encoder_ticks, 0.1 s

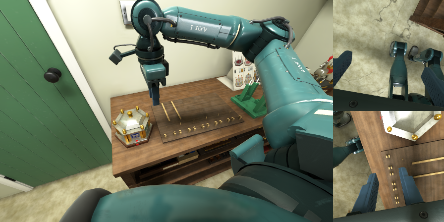R joints 107 44 -86 112 -73 100 -10, 396 -161 238, 0 -1 -100, 98 -18 0, 33. L joints -7 130 21 133 128 -72 47, 304 262 233, 1 0 -100, 0 -100 0, 110. Torso joints 366. Base. Head -29 43. Camera 101 -41 478, 63 -36 -69, -49 -87 0
3265,2548,1065,3320,1218,3183,1937,33,1972,3530,2291,3557,3500,1232,2580,110,366,0,0,2048,1713,2542

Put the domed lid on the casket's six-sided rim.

3269,2564,1070,3336,1228,3192,1939,33,1971,3531,2291,3557,3499,1232,2580,110,366,0,0,2048,1714,2542
